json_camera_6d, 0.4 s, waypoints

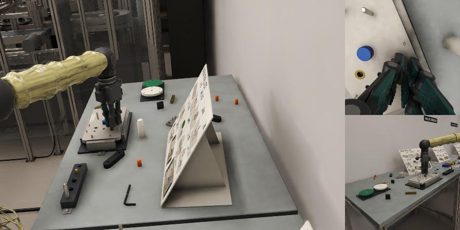R -214 22 1428, 9 90 42, 76 21 -61, 9. Base. Camera 672, -8 -90 -42
{"arm": {"position": [-0.214, 0.022, 1.428], "rotation": [0.639, -0.377, 0.671, 0.764, 0.210, -0.610], "gripper": 0.009}, "base": [0.000, 0.000, 0.000]}

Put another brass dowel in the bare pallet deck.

{"arm": {"position": [-0.214, 0.022, 1.428], "rotation": [0.645, -0.374, 0.666, 0.759, 0.213, -0.616], "gripper": 0.024}, "base": [0.000, 0.000, 0.000]}
